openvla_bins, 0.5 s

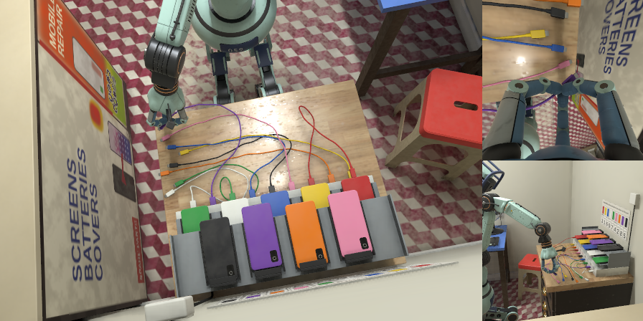R -208 -109 1088, -16 48 86, -94 -34 1, 0, tips 0 -10 132, 6 3 130, -7 5 132. Base. Camera 1054, -7 -28 -96

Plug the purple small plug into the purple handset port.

169 133 66 118 106 85 1 128 128 128 127 128 128 129 128 128 128 128 128
